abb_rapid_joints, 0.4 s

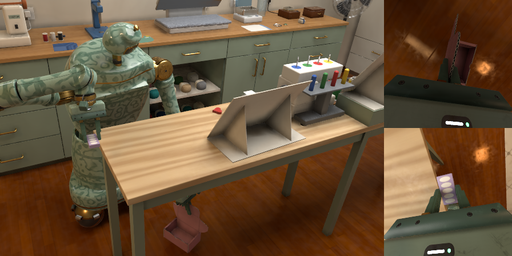R joints 153 59 -95 124 -117 120 -143, 534 -256 861, 24 -5 -97, -22 -98 0, 35. L joints 36 15 -42 61 13 -53 73, 521 217 222, 33 10 -94, 26 -97 -1, 2. Torso joints 25. Base. Camera 1504 -607 1515, -66 54 -52, 61 79 5
T_ROB_R: MoveAbsJ [153.2,59.0,-94.8,124.1,-116.9,120.0,-143.4], vmax, fine, tool0;
T_ROB_R: g_MoveTo 35.2;
T_ROB_L: MoveAbsJ [36.2,15.3,-41.7,60.9,12.6,-53.1,72.7], vmax, fine, tool0;
T_ROB_L: g_MoveTo 2.5;
Set_torso [25.1];
Set_base [0.0,0.0,0.0];

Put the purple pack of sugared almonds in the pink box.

T_ROB_R: g_MoveTo 32.0;
T_ROB_L: MoveAbsJ [32.6,17.3,-40.0,70.1,13.9,-59.2,74.0], vmax, fine, tool0;
T_ROB_L: g_MoveTo 0.2;
